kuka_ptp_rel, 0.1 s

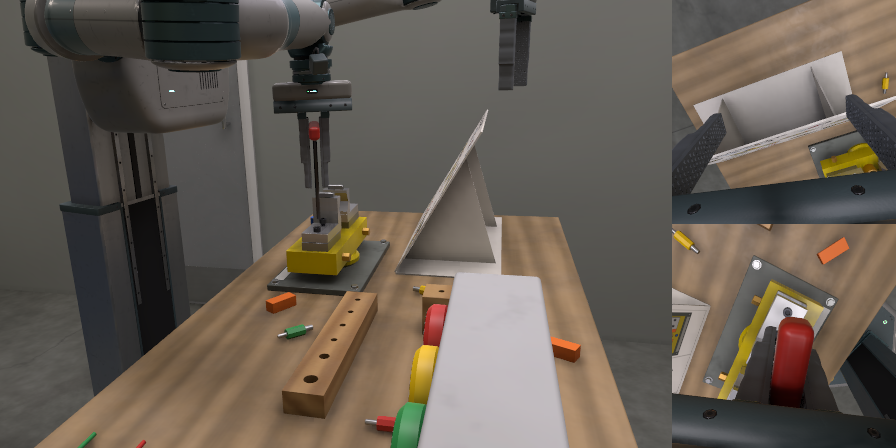R joints 85 25 -88 128 -94 93 -16, 432 -55 191, 0 0 -100, -87 -49 0, 17. L joints 102 31 -92 77 99 -97 46, 706 219 339, 0 0 -100, 0 -100 0, 128. Torso joints 777. Base. Camera 915 -899 387, -45 85 -27, 89 46 -4

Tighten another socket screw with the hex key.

R: PTP_REL {A1 0.22, A2 -0.35, A3 -0.24, A4 0.08, A5 -0.15, A6 -0.16, A7 -11.14}
R: GRIP(0.0)
